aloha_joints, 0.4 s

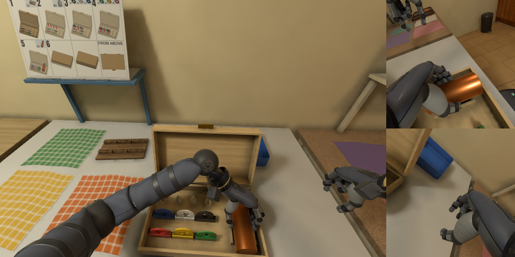R joints 51 106 -57 139 66 -51 47, 383 -371 152, -1 0 -100, 100 0 -1, 27, tips 15 18 124, 15 76 125, 6 44 75, -10 40 66, -22 39 59. L joints 47 7 -62 95 80 -76 -15, 348 -138 51, -38 -5 -92, 3 100 -7, 49, tips 14 -15 124, 20 -79 125, 4 -79 125, -12 -79 121, -27 -80 109. Torso joints 650. Base. Head 1 38. Camera 137 2 574, 79 2 -62, 3 -100 0
[0.821, 0.127, -1.084, 1.650, 1.388, -1.331, -0.254, 0.51, 0.014, -0.015, 0.124, 0.020, -0.079, 0.125, 0.004, -0.079, 0.125, -0.012, -0.079, 0.121, -0.027, -0.080, 0.109, 0.890, 1.847, -1.001, 2.419, 1.157, -0.889, 0.824, 0.28, 0.015, 0.018, 0.124, 0.015, 0.076, 0.125, 0.006, 0.044, 0.075, -0.010, 0.040, 0.066, -0.022, 0.039, 0.059, 0.650, 0.000, 0.000, 0.000, 0.026, 0.667]

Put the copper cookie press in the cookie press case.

[0.827, 0.120, -1.089, 1.643, 1.391, -1.341, -0.254, 0.38, 0.015, -0.017, 0.124, 0.020, -0.078, 0.125, 0.004, -0.079, 0.125, -0.012, -0.079, 0.121, -0.027, -0.079, 0.109, 0.889, 1.847, -1.001, 2.419, 1.157, -0.888, 0.823, 0.28, 0.015, 0.018, 0.124, 0.015, 0.075, 0.125, 0.006, 0.044, 0.075, -0.010, 0.040, 0.066, -0.021, 0.039, 0.059, 0.650, 0.000, 0.000, 0.000, 0.026, 0.667]
